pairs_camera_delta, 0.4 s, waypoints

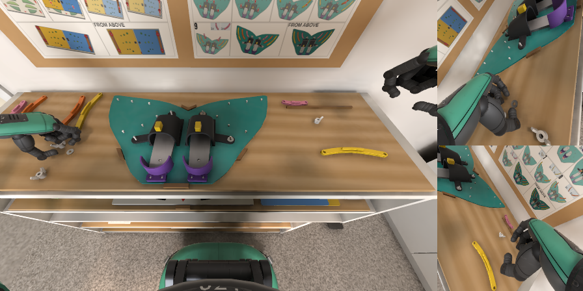R 351 -80 307, -1 57 82, -52 -70 49, 14, tips 17 26 107, 17 68 108, 7 43 74, -10 40 66, -21 39 59. L -411 10 431, -1 58 82, -70 58 -41, 15, tips 18 -26 106, 17 -68 107, 6 -43 74, -10 -40 66, -22 -39 59. Base. Head 0 43. Camera 386, 0 -57 -82

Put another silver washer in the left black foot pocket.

R: grip=+1 thumb thumb_x=+0 thumb_y=-1 thumb_z=+0 index index_x=+0 index_y=+1 index_z=+0 middle middle_x=+0 middle_y=+0 middle_z=+0 ring ring_x=+0 ring_y=+0 ring_z=+0 little little_x=+0 little_y=+0 little_z=+0 | L: position x=-1 y=+12 z=+14 rotation rx=+0.0 ry=+0.7 rz=+0.1 grip=-1 thumb thumb_x=+0 thumb_y=+0 thumb_z=+0 index index_x=+0 index_y=+0 index_z=+0 middle middle_x=+0 middle_y=+0 middle_z=+1 ring ring_x=+0 ring_y=+0 ring_z=+1 little little_x=+0 little_y=+0 little_z=+0 | base forward=+0 left=+0 turn_left=+0.0 | head pan=+0.0 tilt=-0.1
